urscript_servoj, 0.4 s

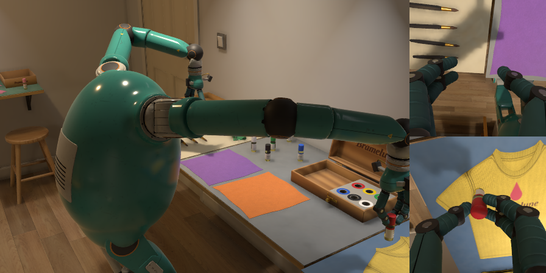R joints 90 93 -98 56 115 -77 -15, 436 -665 164, 1 0 -100, 99 -13 1, 13, tips 0 -16 145, 12 15 147, -12 14 147. L joints 115 87 -101 115 -75 76 -42, 422 302 203, 0 1 -100, 0 -100 -1, 56, tips 0 37 145, 12 -36 146, -12 -36 146. Torso joints 462. Base. Camera -463 -1259 796, 47 80 -37, 86 -52 -2
servoj([1.5776, 1.6221, -1.7085, 0.9722, 2.0142, -1.3426, -0.2535]) # right
rq_move(228) # right
set_thumb([0.000, -0.016, 0.145]) # right
set_index([0.012, 0.015, 0.147]) # right
set_middle([-0.012, 0.014, 0.147]) # right
servoj([2.0045, 1.5098, -1.7688, 2.0101, -1.3165, 1.3226, -0.7362]) # left
rq_move(143) # left
set_thumb([0.000, 0.037, 0.145]) # left
set_index([0.012, -0.036, 0.146]) # left
set_middle([-0.012, -0.036, 0.146]) # left
set_torso([0.462])
set_base([0.000, 0.000, 0.0000])

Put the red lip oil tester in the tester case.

servoj([1.5788, 1.6230, -1.7085, 0.9747, 2.0128, -1.3429, -0.2516]) # right
rq_move(254) # right
set_thumb([0.000, -0.007, 0.142]) # right
set_index([0.012, 0.007, 0.145]) # right
set_middle([-0.012, 0.007, 0.144]) # right
servoj([2.0041, 1.5107, -1.7689, 2.0096, -1.3161, 1.3223, -0.7376]) # left
set_thumb([0.000, 0.036, 0.145]) # left
set_base([0.045, 0.057, 0.0269])
